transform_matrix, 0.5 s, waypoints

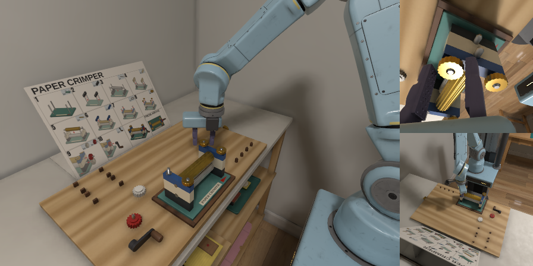R 486 38 932, 0 0 -100, -78 -63 0, 37. Camera 207 479 1277, 50 -69 -52, -81 -59 2
matrix: 0.628 -0.778 0.002 0.486 -0.778 -0.628 0.002 0.038 0.000 -0.003 -1.000 0.932; gripper: 0.037

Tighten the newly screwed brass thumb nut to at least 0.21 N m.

matrix: 1.000 0.025 0.002 0.500 0.025 -1.000 0.004 0.035 0.002 -0.004 -1.000 0.932; gripper: 0.000
